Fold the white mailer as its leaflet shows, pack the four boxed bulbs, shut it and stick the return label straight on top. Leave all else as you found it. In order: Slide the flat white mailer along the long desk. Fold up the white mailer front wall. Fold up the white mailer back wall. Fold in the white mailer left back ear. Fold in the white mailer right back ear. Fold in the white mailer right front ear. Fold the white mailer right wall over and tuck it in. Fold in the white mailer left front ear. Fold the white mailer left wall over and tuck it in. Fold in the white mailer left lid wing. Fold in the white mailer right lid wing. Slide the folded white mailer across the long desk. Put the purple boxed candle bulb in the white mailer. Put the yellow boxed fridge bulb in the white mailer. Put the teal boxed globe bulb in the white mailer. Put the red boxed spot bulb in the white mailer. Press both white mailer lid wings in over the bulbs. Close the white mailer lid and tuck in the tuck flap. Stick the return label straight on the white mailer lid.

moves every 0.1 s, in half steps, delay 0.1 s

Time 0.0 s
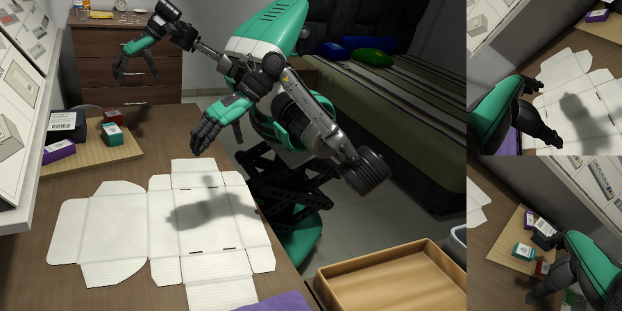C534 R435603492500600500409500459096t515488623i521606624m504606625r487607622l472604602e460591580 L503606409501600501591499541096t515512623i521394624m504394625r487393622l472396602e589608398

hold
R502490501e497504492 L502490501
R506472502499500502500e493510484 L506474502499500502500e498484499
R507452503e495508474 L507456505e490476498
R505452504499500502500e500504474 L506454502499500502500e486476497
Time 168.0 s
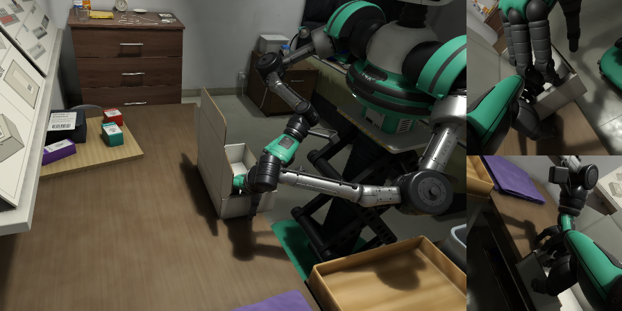C534 R543642424479597486447476418055t515511624i522580626m504583625r488583621l472586609e544598534 L527657410501600498532498405057t514490624i521417625m504417625r488417621l472415609e613606378

R452472550515470489500i499500499e470432559
R438482570518460488500i499508499
R430492578519454486500i499509499
R427498581517454485500
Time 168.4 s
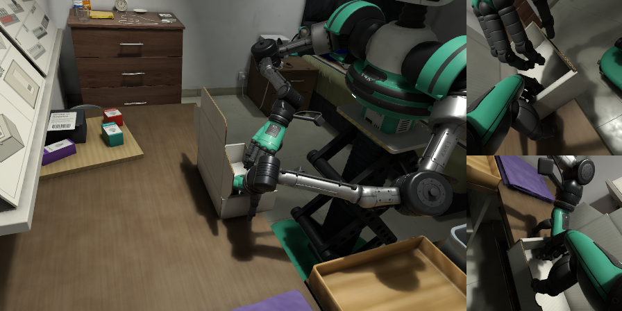C534 R533638436488599494467491406054t515511624i521578625m504583625r488583621l472586609e539583548 L527657410501600498532498405057t514490624i521417625m504417625r488417621l472415609e613606378

R430504573514458486500i500503500
R451536543508474490500
R474572511
R487590499501498498500
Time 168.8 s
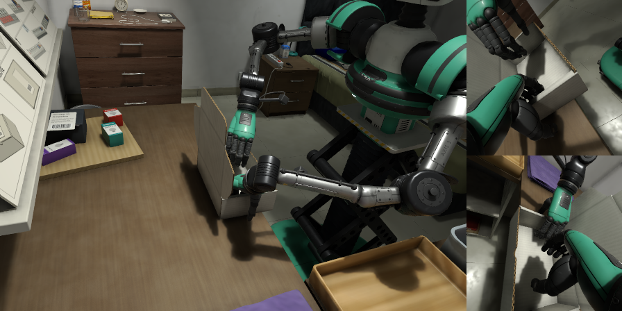C534 R521643448497600501490500400057t515511624i521583625m504583625r488583621l472586609e539580552 L527657409501600498532498405057t514490624i521417625m504417625r488417621l472415609e613606378

R489584496e503530477
R494564498
R498542499
R500522500
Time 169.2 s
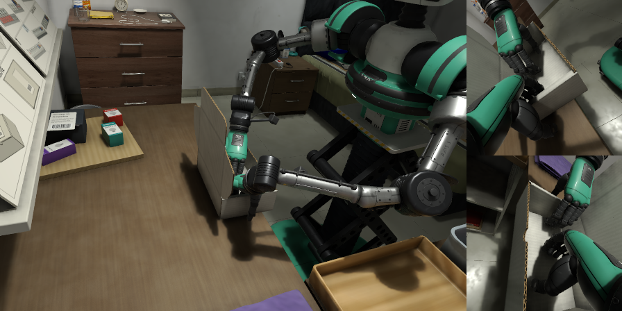C534 R519658447497600500491500400056t515511624i521582625m504583625r488583621l472586609e540585549 L527657409501600498532498405057t514490624i521417625m504417625r488417621l472415609e613606378

hold
Rt501500501
R500518504i500503501
hold
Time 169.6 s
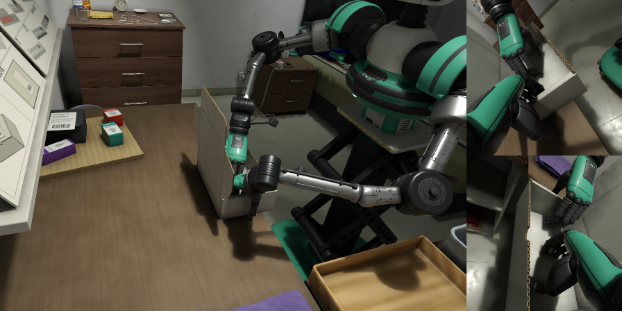C534 R519658446497600500491499400056t514510624i521581625m504583625r488583621l472586609e540585548 L527657410501600498532498405057t514490624i521417625m504417625r488417621l472415609e613606378

Ri500504501
hold
Ri500505500 L499502497
hold
Ri500506500
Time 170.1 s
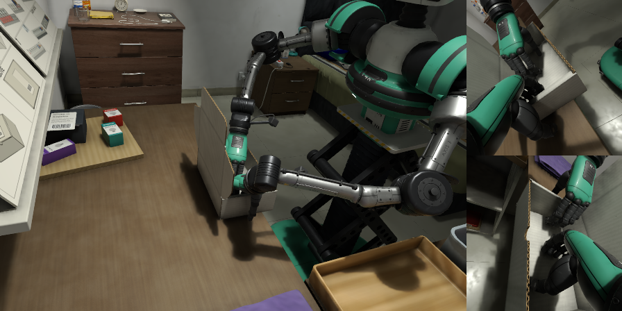C534 R519658447497600500491499400056t515511625i521581625m504583625r488583621l472586609e540585549 L527657409501600498532498405057t514490624i521417625m504417625r488417621l472415609e613606378

hold
Rt502500500
Ri500507500 L498478499
L498438499e497478481
L499412497502498501500
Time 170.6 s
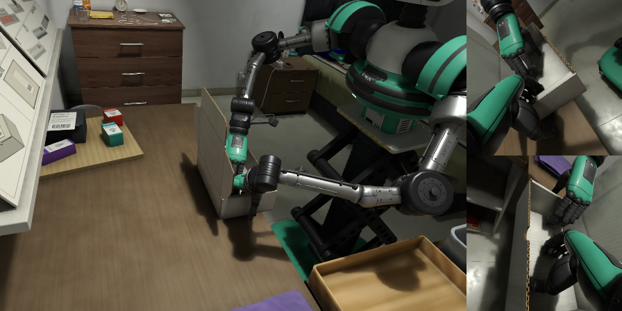C534 R519658447497600500491500400056t515511624i521582625m504583625r488583621l472586609e540585549 L527651409500600498532498405057t514490624i521417625m504417625r488417621l472415609e613604376

L499406491505494504500
Ri500507500 L501426477515486510500
L503460456527476519500
Rt502499500 L503486443533468526500
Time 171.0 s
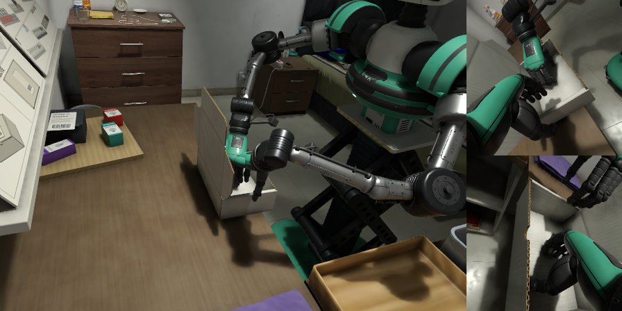C534 R519658447497600500491500400056t515511624i521582625m504583625r488583621l472586609e540585548 L527636406494600506539507408057t514490624i521417625m504417625r488417621l472415609e619602371

Ri500507501 L505496439536464529500
L505500439535464531500
Rt502499501 L504500441535464531500
Ri500508500 L502500441536464529500
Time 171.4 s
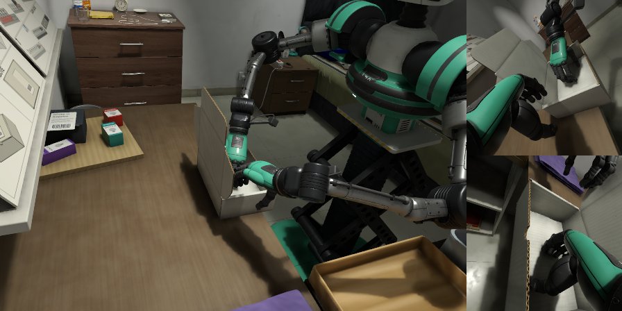C534 R519658447497600499491499400056t515511624i521582626m504583625r488583621l472586609e540585549 L528633393465590527557544430057t514490624i521417625m504417625r488417621l472415609e637608371

R501518503504500500500 L502500441536462529500
L502502441536462529500
L503504443535464531500
L503506456527470524500
